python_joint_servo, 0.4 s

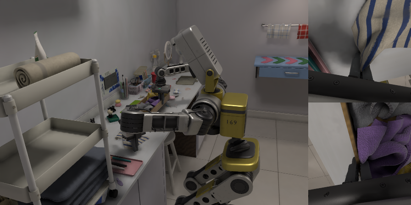R joints 115 65 -113 106 100 -88 -51, 420 -320 828, 0 0 -100, 100 -1 0, 6. L joints 111 45 -116 117 98 -73 34, 389 173 773, 0 0 -100, -54 -84 0, 2. Torso joints 237. Base. Camera -159 1219 1492, 35 -86 -37, -93 -36 -6
right.servo_j([2.014, 1.135, -1.965, 1.844, 1.753, -1.531, -0.888])
right.gripper.move(0.006)
left.servo_j([1.931, 0.788, -2.031, 2.034, 1.712, -1.281, 0.602])
left.gripper.move(0.002)
torso.move(0.237)
base.move(0.000, 0.000, 0.000)

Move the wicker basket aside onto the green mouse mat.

right.servo_j([2.019, 1.089, -2.003, 1.691, 1.767, -1.511, -1.004])
right.gripper.move(0.000)
left.servo_j([1.934, 0.789, -2.030, 2.035, 1.715, -1.283, 0.601])
left.gripper.move(0.000)
torso.move(0.235)
